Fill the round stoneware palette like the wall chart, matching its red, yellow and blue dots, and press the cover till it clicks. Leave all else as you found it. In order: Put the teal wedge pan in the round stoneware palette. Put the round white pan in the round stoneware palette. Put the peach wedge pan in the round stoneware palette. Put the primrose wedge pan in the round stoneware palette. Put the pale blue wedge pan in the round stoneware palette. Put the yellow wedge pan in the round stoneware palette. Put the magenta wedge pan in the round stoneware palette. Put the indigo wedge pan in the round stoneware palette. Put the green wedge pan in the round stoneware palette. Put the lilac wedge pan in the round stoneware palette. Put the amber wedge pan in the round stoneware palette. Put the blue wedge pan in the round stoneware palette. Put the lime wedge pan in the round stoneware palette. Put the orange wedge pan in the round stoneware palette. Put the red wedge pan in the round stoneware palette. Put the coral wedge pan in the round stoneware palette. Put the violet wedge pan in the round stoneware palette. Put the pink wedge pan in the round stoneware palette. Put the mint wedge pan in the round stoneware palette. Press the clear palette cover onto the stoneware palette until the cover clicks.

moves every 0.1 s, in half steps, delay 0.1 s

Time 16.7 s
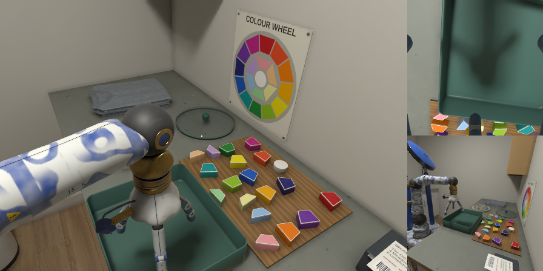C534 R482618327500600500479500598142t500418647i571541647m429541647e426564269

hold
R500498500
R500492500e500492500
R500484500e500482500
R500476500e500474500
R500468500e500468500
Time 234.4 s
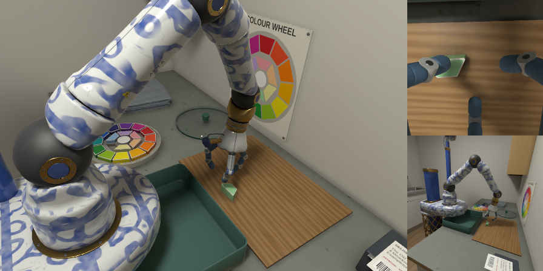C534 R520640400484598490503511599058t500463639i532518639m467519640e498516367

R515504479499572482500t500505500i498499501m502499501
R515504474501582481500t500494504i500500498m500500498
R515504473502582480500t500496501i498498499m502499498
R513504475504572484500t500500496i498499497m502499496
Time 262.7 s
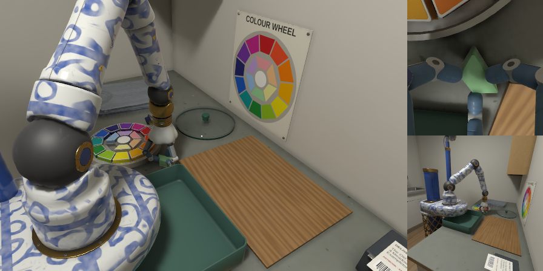C534 R473650427500600500599500516029t500476632i518510632m481511633e458514395

R500468500
R500460500
R500456500
R500462500
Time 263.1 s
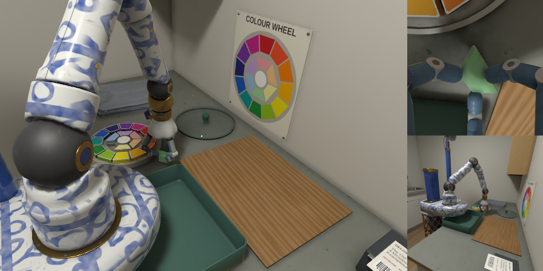C534 R473644427500600500599500515028t500476632i518510632m481511633e456510391

R500472500
R500484500
hold
hold
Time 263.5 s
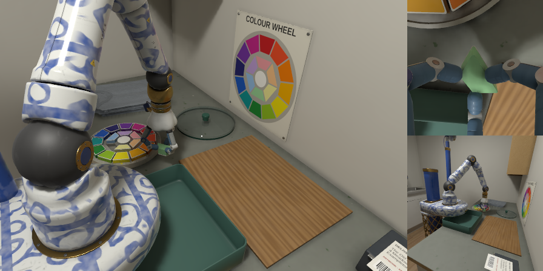C534 R473638427500600500599500516028t500476632i518510632m481511633e455506388

hold
R516500504
R534500509
R560500513
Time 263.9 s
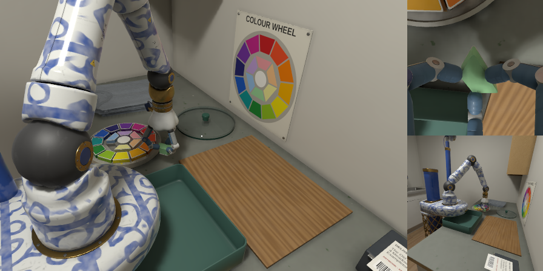C534 R475638427500600500599500516028t500476632i518510632m481511633e455506388

R584500516
R596500521502502499500
R598502520
R596500521
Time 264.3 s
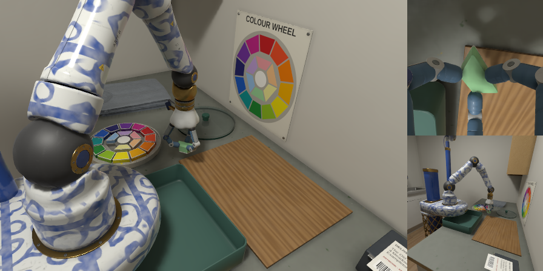C534 R492638431500600500599500515028t500476632i518510632m481511633e464510389

R596500521t500505498m507496496
R596500521
R598500520
R598500520
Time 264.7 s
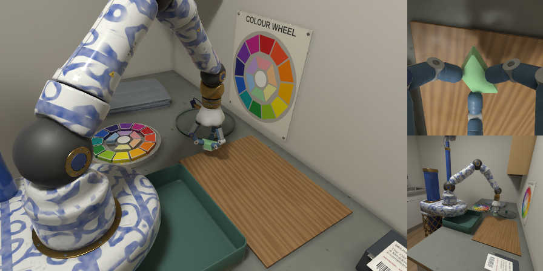C534 R513638435500600500599500515028t500476633i518510632m481511633e475517391

R594500520
R585500518
R569500515i494497497m508496495
R547500511
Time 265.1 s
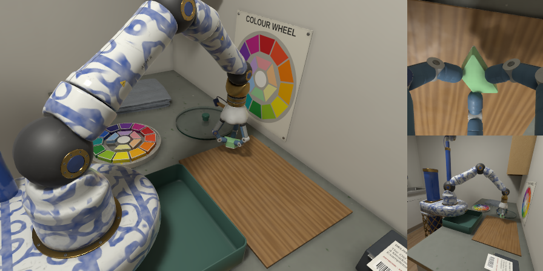C534 R530638438499600500599501515028t500476633i518510633m481511633e485526392

R529500506501502498500
R513500500509502495500
R503502495519500492500
R495504491534500488500
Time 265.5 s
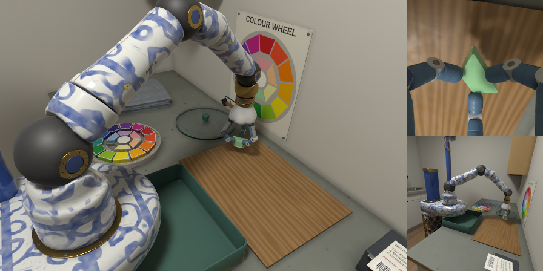C534 R537638440501600502599499514028t500477633i518510633m481511633e488529392

R494508487547500482500i495497498m506496497
R492510481554500479500i494497497m507496496
R492512480554500479500t500505497i493496496m508495496
R494514479554500477500t500506497
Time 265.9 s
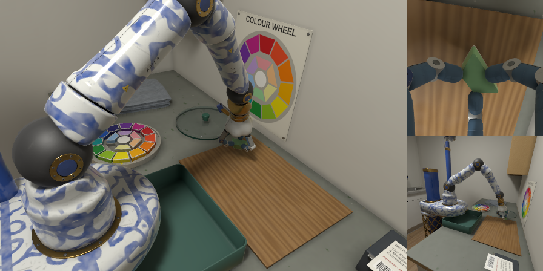C534 R537640438513594531598483511028t500477633i518510633m481511633e493520379

R495514483554500477500e624566343
R496512487556500479500m508495495e616606344
R495512489559498480500e598634353
R495512491553498482500e572644372
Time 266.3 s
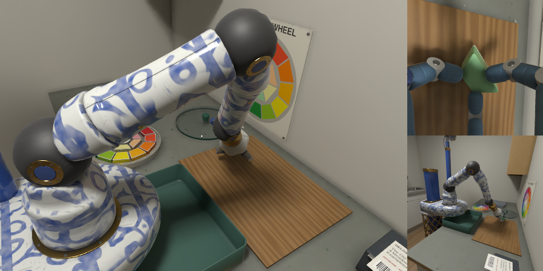C534 R536644435528570566593463500028t500477633i519510633m481511633e516530350

R494512494543500485500e544630403
R496510495533500490500
R497508497521498494500
R499512498t500505497m507496496
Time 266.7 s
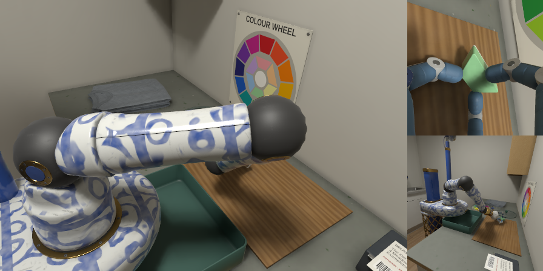C534 R535645434534547582589455489028t500477633i519510633m481511633e526555330

R498520501504500499500t500504498i495497497m506496497
R498520501
R500514500
R500506500
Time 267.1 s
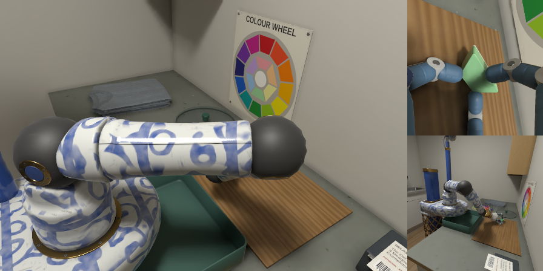C534 R535648434534544583588455488028t500477633i519510633m481511633e527562328

Rt500505497i494496496m507496496
Ri493495496m508495495
Rt500505497i492495495
hold
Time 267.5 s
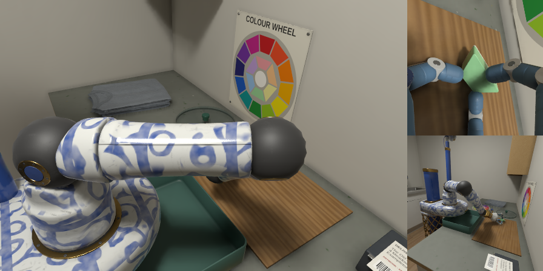C534 R535648434534544583589455488028t500477632i519511633m481512633e527562328

Rt500504498i494496496m506496496
R499504496t500501499i498499499m502499499
R498502494t500499500i501500500m499500500
R497500490t500498500i501501500m499501500
R495496489t500497500i502501500m498501500
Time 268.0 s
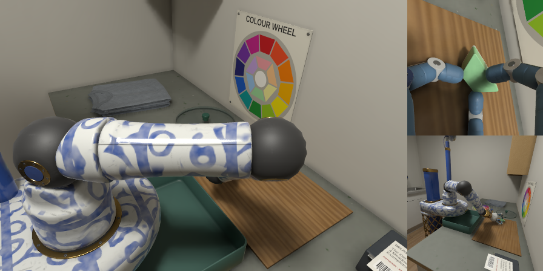C534 R535648433534544583589455488028t500477632i519511633m481512633e527562327

R492490480t500496500i503502500m497502500
R489484472t500494500i506504500m494503500
R487480464t500494500i508504499m493504499
R485480465498500501500i506503499
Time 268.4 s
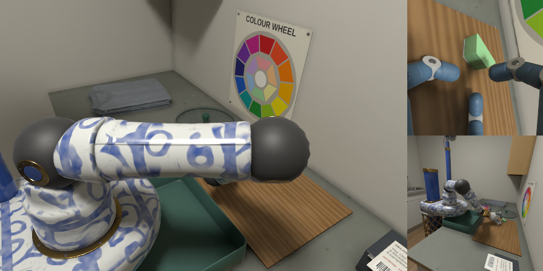C534 R533646429534544583588455488038t500472632i523513633m477514633e526560324

R491476478490500503500m497501500
R498470494480500508500i501501500
R502468508459498517500
R504470513442498522500
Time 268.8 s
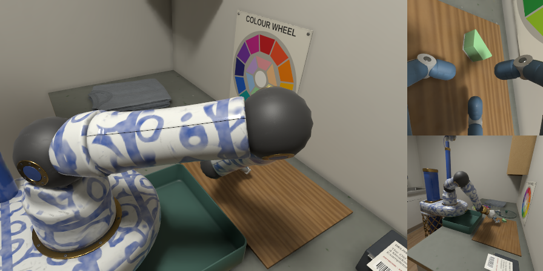C534 R531641425532554578590458492047t500469632i527516632m473516633e524549323

R506470519436500524500
R508474525439502525500
R510476533444502523500
R514474540446502521500e379464666
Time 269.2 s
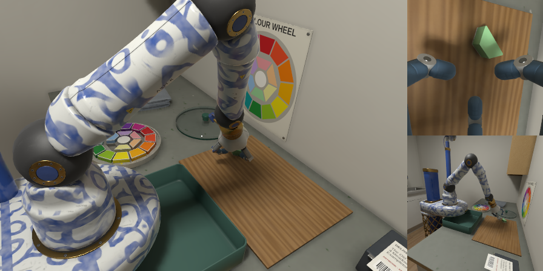C534 R532637428519586548596474508047t500469632i527516633m473516633e506518352

R517474541446500521500e405506644
R518482538447500518500e442540618
R515488537452500514500e472560594
R513494528463500509500
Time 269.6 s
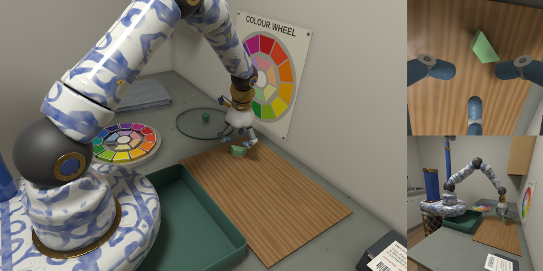C534 R535633435504599515599494514047t500469632i527516633m473516633e488517381

R507496517477502507500
hold
R502500501
hold
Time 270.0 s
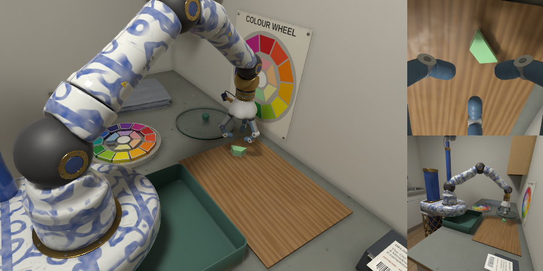C534 R536633438500600500599500514047t500469632i527516633m473516633e487525390

hold
R496502487499496498500t500497503i503502504m497502503
R491504471500492500500t500494508i508505510m492505510
R487516458500490500500t500487514i509505512m489507513
R486528454500490500500t500489511i509505510m491505510
